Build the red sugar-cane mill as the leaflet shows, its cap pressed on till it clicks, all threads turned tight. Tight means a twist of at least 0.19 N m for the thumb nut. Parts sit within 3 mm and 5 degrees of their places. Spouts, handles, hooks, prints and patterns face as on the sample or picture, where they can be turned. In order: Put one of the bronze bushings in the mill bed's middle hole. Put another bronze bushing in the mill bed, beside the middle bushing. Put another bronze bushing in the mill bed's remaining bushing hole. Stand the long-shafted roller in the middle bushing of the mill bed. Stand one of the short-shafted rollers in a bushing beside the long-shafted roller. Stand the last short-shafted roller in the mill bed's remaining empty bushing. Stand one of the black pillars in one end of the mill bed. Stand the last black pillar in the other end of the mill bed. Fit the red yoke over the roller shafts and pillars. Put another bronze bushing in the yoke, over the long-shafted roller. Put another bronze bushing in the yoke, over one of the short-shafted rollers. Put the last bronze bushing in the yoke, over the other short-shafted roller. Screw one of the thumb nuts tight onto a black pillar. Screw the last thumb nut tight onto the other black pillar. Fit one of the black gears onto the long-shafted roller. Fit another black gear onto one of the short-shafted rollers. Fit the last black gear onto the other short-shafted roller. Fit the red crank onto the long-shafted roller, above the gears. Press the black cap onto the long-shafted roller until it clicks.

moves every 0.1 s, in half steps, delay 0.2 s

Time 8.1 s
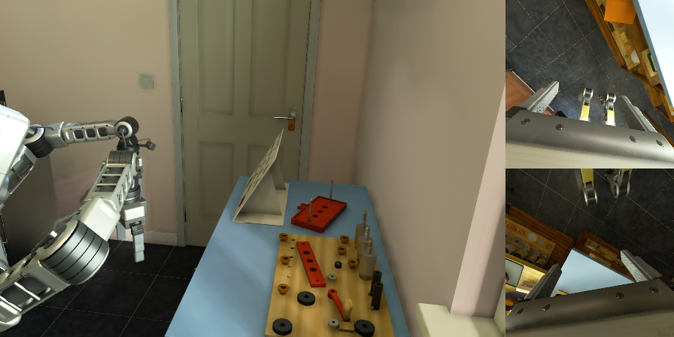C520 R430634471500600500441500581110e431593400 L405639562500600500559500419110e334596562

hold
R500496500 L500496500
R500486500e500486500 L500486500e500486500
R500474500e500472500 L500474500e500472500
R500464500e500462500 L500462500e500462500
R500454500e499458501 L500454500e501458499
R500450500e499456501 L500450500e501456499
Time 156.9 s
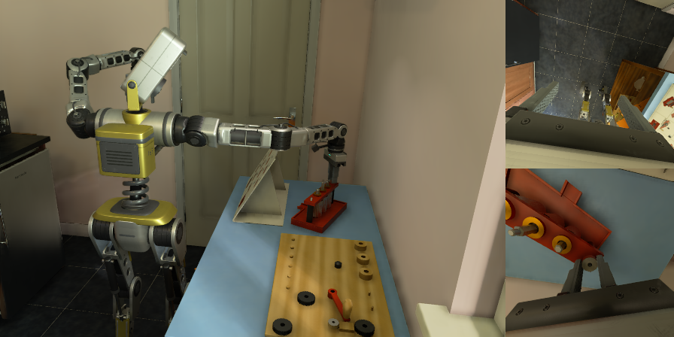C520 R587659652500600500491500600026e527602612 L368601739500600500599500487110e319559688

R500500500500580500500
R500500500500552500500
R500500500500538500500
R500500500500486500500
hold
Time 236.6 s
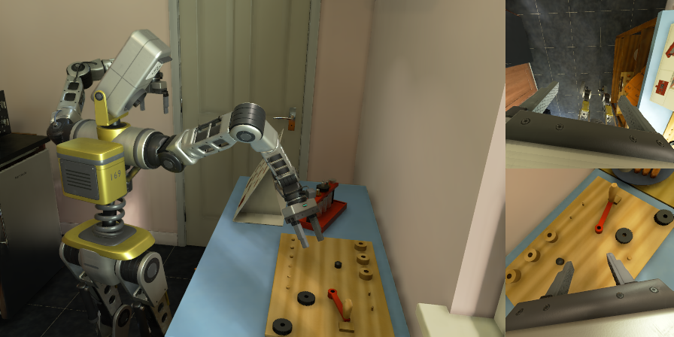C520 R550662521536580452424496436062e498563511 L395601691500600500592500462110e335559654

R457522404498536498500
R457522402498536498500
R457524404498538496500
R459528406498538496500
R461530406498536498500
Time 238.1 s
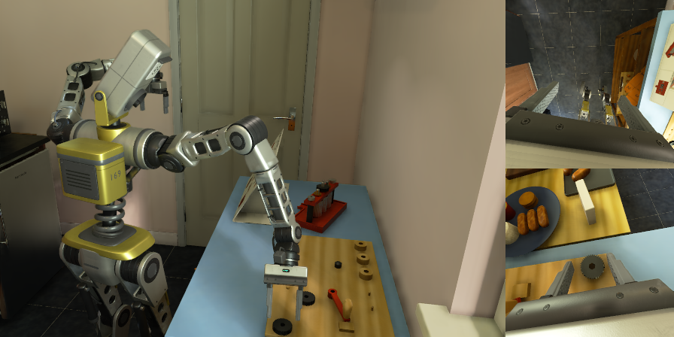C520 R526679464495577436400500508062e499571507 L395601691500600500592500462110e335559654

R500530502
R500526500
R500514500
hold
hold
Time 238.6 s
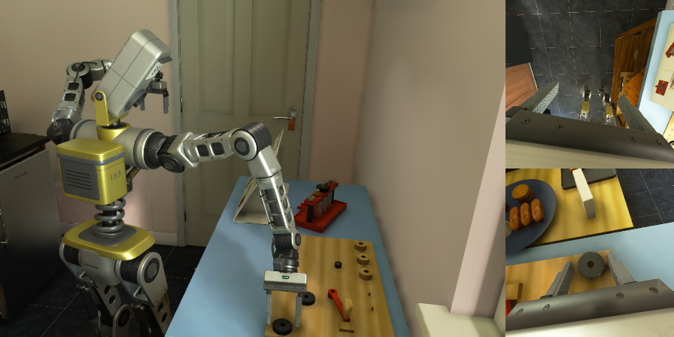C520 R525685464495577436400500508062e502576508 L395600691500600500592500462110e335559654

R500500500500498500460
R500500500500498500460
R500500500498500500460
R500500500498500500490
R500500500500500500490
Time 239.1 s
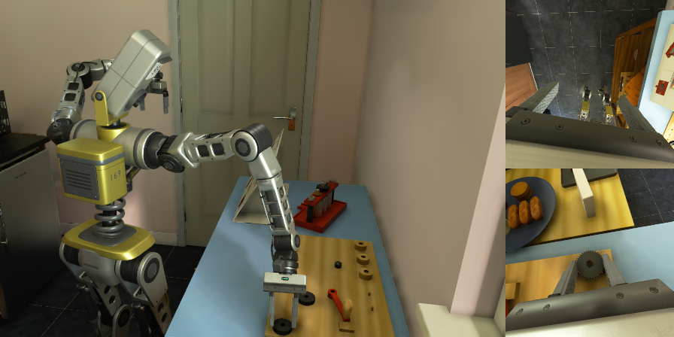C520 R525685464495576436400500507045e502576508 L395601691500600500592500462110e335559654

R500500500500500500490
hold
hold
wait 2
R506486517500494500500
R515472541500484498500
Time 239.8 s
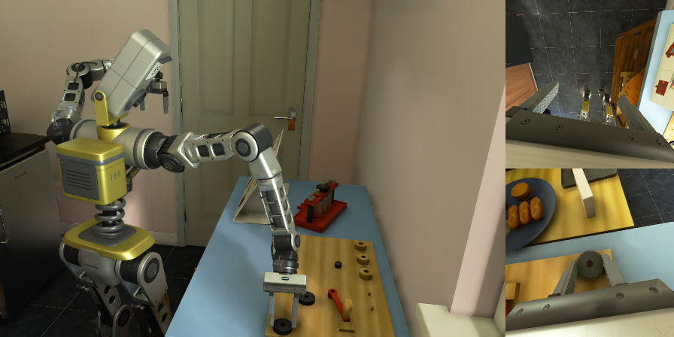C520 R525685464495576436400500507045e502576508 L395601691500600500592500462110e335559654

R526466566500476498500
R536468588500468500500
R541470592500464502500
R540472588500462500500e492486499
R542474588500462500500
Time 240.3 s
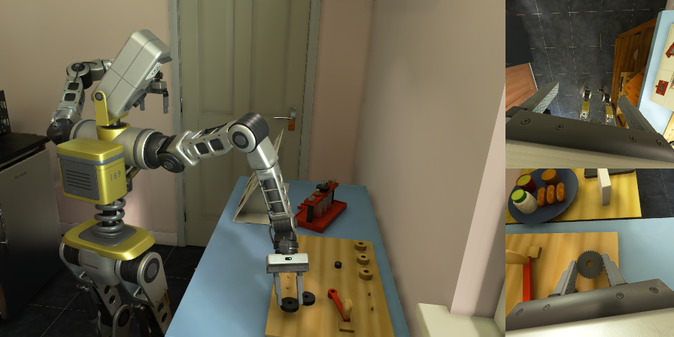C520 R533677483511577437402500482045e500568509 L395601691500600500592500462110e335559654

R545476592500462500500
R545476594500464500500
R545474595500464500500
R545474595500462500500
R545474595500462500500
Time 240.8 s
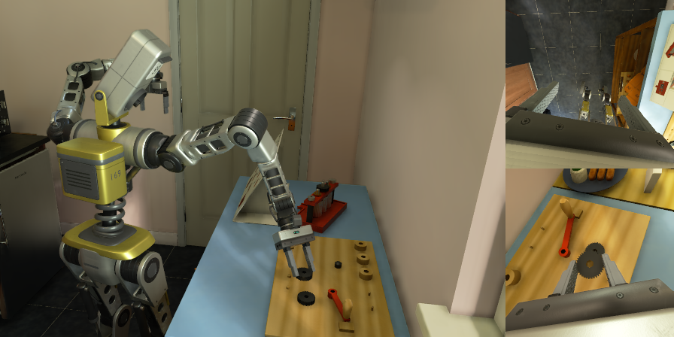C520 R545670508533576444414500449045e500567510 L395601691500600500592500462110e335559654

R543474598500462500500
R539474598500462500500
R538472600500462500500
R538472600502462500500
R536474601502462500500
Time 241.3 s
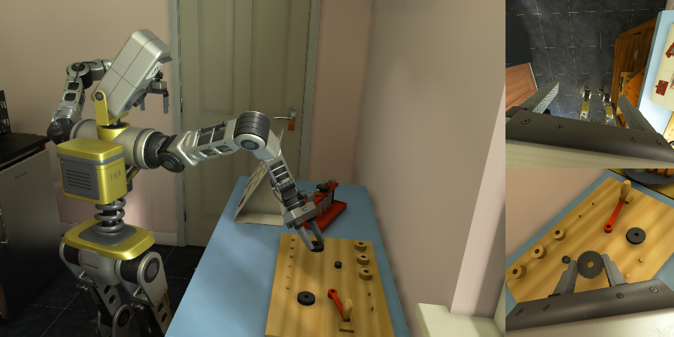C520 R557663535550577460438499422045e503570512 L395601691500600500592500462110e335559654

R534472601500462498500
R531472597500462498500
R529474595500462500500
R525474596500462500500
R523474596500462500500
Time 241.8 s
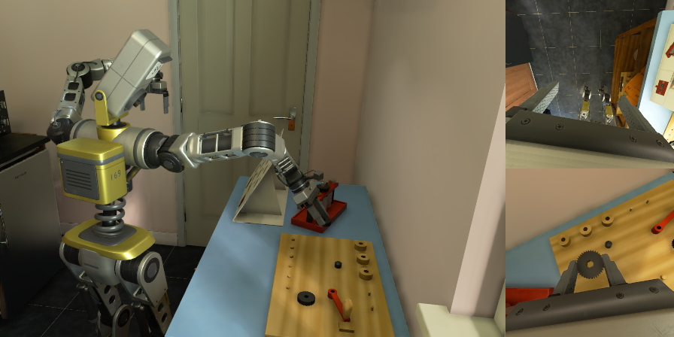C520 R566655562561577480470499405045e508577516 L395601691500600500592500462110e335559654

R521474596502462500500
R519474596502462500500
R519472596500462498500
R517472597500462498500
R515474597500462500500
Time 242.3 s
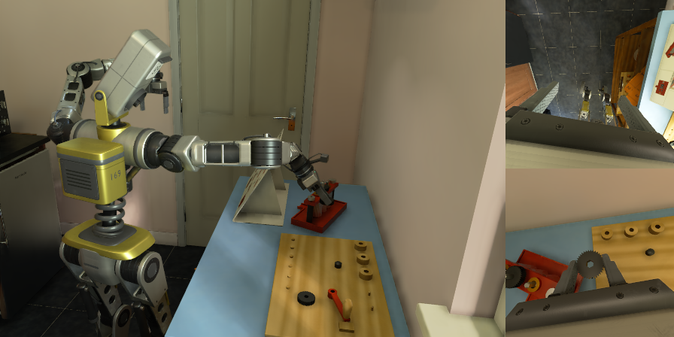C520 R572648589564577503505499400045e513590521 L395600691500600500592500462110e335559654

R513474597500462500500
R513476595502462500500
R511482593502462498500
R510490587500462498500
R512500585500462498500
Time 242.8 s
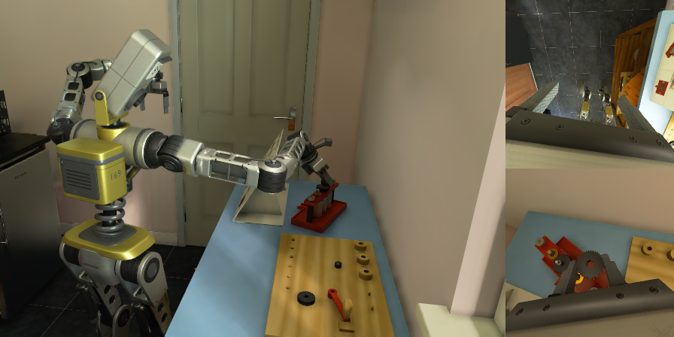C520 R575642615559577526540500408045e517612535 L395601691500600500592500462110e335559654

R514518587500464500500
R514534589500468500500
R512540573502476498500
R509536547502484498500
R504522522
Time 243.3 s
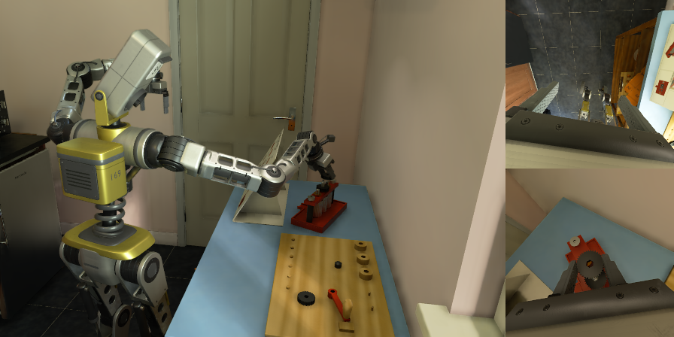C520 R579648638548577542566500425045e516621555 L395601691500600500592500462110e335559654

R501506506500498500500
hold
hold
R500500498
R502504498
R502508498500498498500
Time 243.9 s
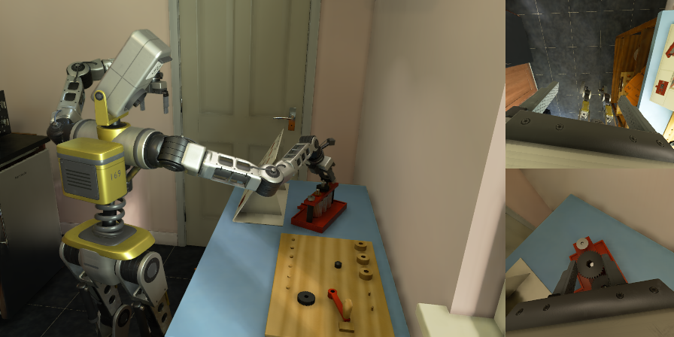C520 R580651641547577544568500427045e515622557 L395601691500600500592500462110e335559654

R502510498
R500510498
R500510500
R500508500
R500510500
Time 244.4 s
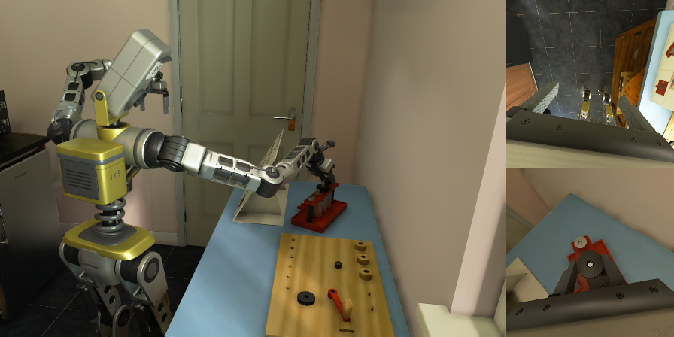C520 R580654641547577544569499428045e515623557 L395601691500600500592500462110e335559654

R498510500
R498510500
R500510500
hold
hold
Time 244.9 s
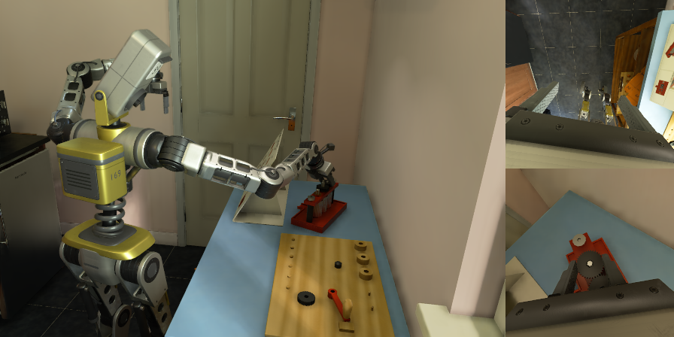C520 R580657641547577544569499427045e515624557 L395601691500600500592500462110e335559654

R500504500
hold
hold
R500502500
R500502500500500500510
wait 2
R500498500
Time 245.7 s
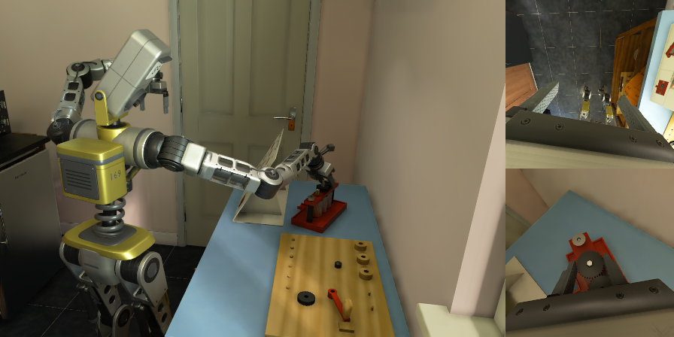C520 R580657641547576544569499428055e515624557 L395601691500600500592500462110e335559654

hold
R493486491
R485470478
R470468451498500502500
R455478425496500504500
R449486409496502504500
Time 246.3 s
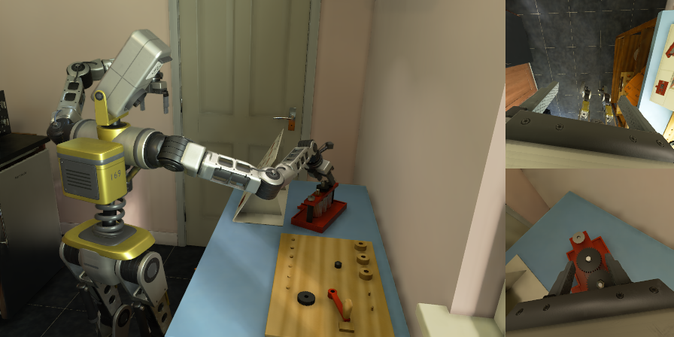C520 R576652635547577544569499427055e516621549 L395601691500600500592500462110e335559654

R449492403495502507507
R454498399493500511500
R462506398491500513500e475344426
R472512395489502513500
R481518389487504514500
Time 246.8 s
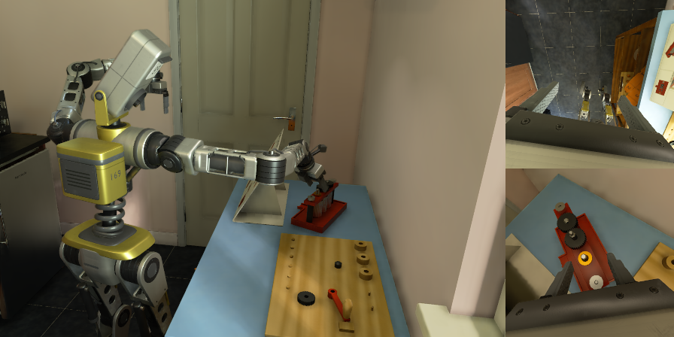C520 R564651609542582539568500427062e514591522 L395600691500600500592500462110e335559654

R485520387487504514500
R485520389490504515500
R486520391490502515500
R486520391489502513500
R486520391487502514500
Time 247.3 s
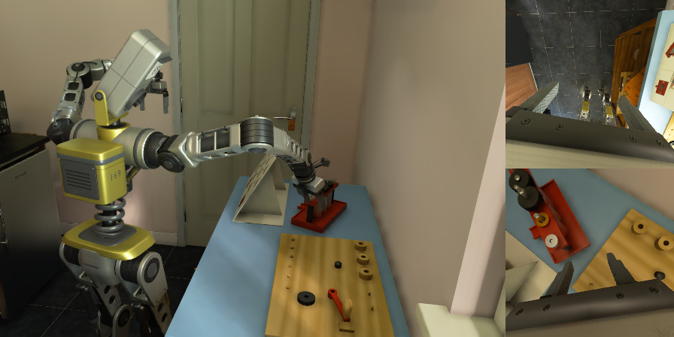C520 R559656579532590529566501425062e504571513 L395601691500600500592500462110e335559654

R484520391487504514500
R484520391489504513500
R486520391489502513500
R486520391487502514500
R484522391487502514500e479508472
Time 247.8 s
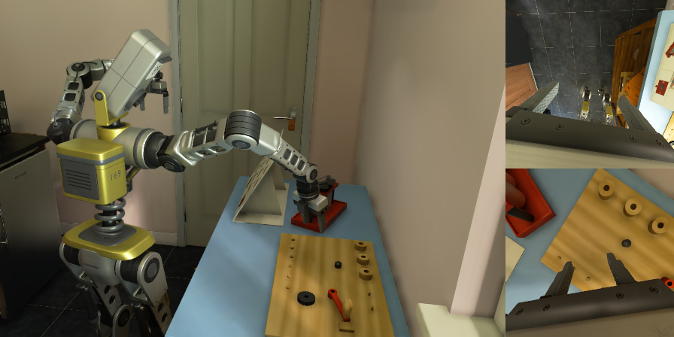C520 R555662549521596519564501423062e495567504 L395601691500600500592500462110e335559654

R482524393489502511500e481512472
R482528395489502511500
R480534396489502511500
R480538398489502511500
R478540400489504511500
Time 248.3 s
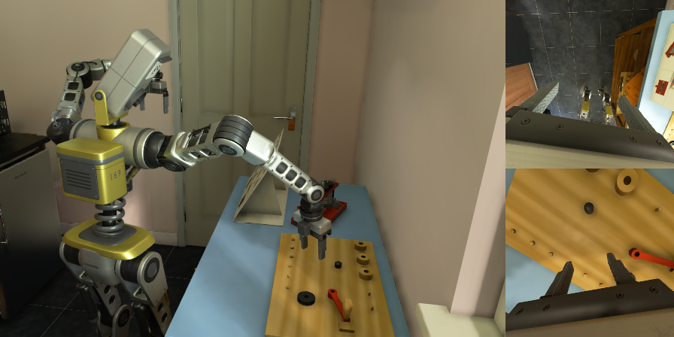C520 R550669519510599509562501422062e490570498 L395600691500600500592500462110e335559654

R477542402491504511500
R481538418493502509500
R485528437493500507500
R490516463494500505500
R496506486
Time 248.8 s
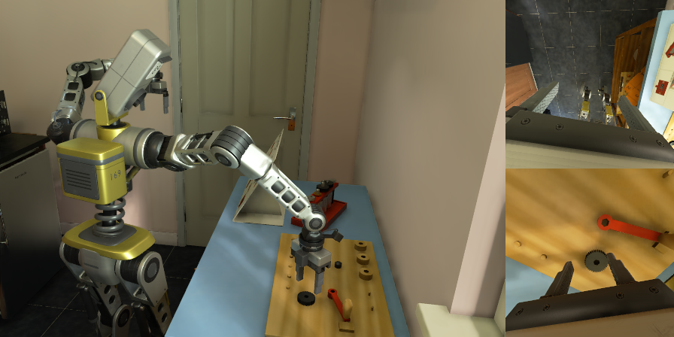C520 R545679495501600501560500420062e490576495 L395600691500600500592500462110e335559654

hold
hold
R500512502
R500526502500502500500
R500528502e508520499
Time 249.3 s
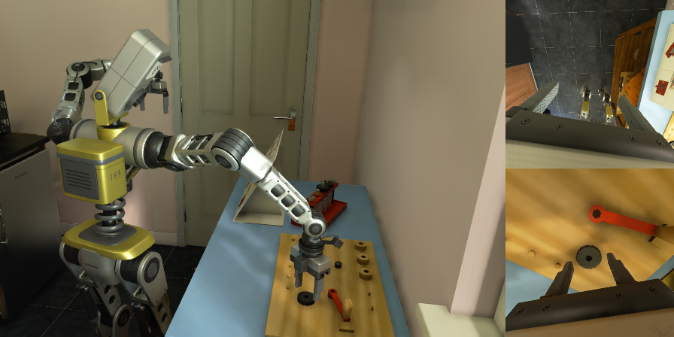C520 R544681494500600500560500420062e491577495 L395601691500600500592500462110e335559654

R500524500
R500514500
hold
R500500500
R500500500500500500460
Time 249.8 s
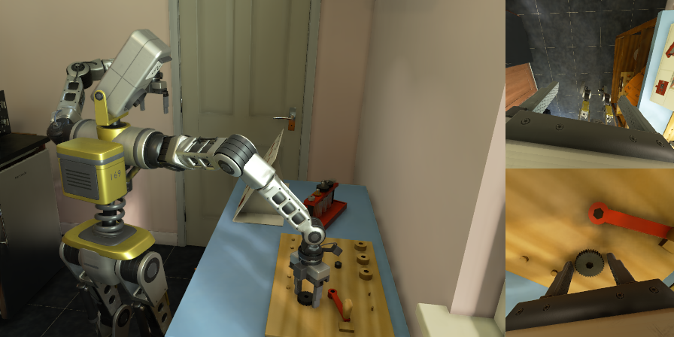C520 R544686494500600500560500420062e493581495 L395601691500600500592500462110e335559654

R500500500500500500460
R500500500500500500460
R500500500500500500490
R500500500498500500490
R500500500498500500490
hold
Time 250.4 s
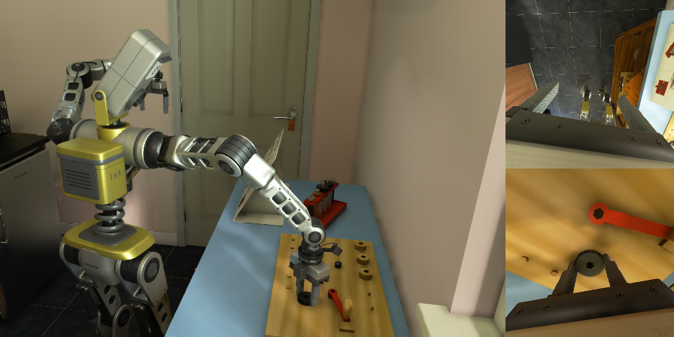C520 R544686494500600500559500420047e493581495 L395600691500600500592500462110e335559654

hold
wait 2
R502484518
R507466542
R512454567
R516450587
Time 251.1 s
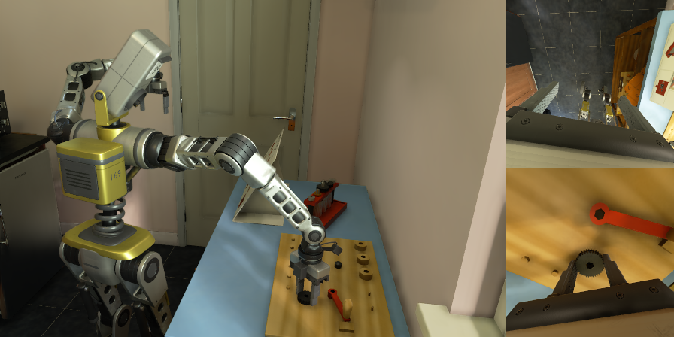C520 R545684497500600499560500420047e493578496 L395600691500600500592500462110e335559654

R519450596
R519452598502502500500e510484521
R517454599e512492519
R518456601
R518462603
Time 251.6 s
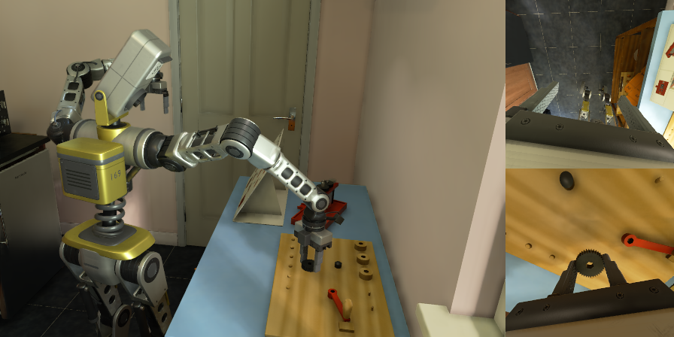C520 R549671521500600500559500419047e496571503 L395601691500600500592500462110e335559654

R520470604
R520474604500502500500
R520476606
R520478606e538546532
R520478606
